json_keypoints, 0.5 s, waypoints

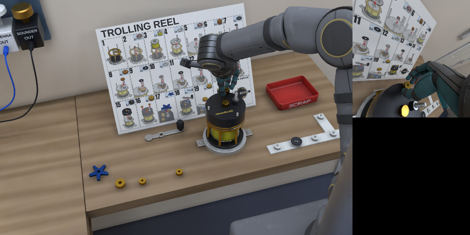R 534 74 965, 0 1 -100, 70 -71 -1, 22, tips 13 22 104, 20 56 105, 5 56 105. Base. Camera -220 350 1658, 70 -12 -70, -23 -97 -6
{"arm": {"points": [534.0, 72.7, 1084.8, 519.2, 89.0, 965.0, 548.4, 59.4, 964.6], "thumb": [12.9, 22.2, 104.1], "index": [20.0, 56.4, 105.4], "middle": [5.1, 56.3, 104.8]}, "base": [0.0, 0.0, 0.000]}

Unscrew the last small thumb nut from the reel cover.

{"arm": {"points": [532.9, 74.3, 1083.8, 537.9, 89.6, 963.8, 527.5, 59.6, 963.8], "thumb": [12.9, 26.1, 105.1], "index": [20.1, 48.7, 105.5], "middle": [5.1, 52.3, 105.8]}, "base": [0.1, -0.1, 0.000]}
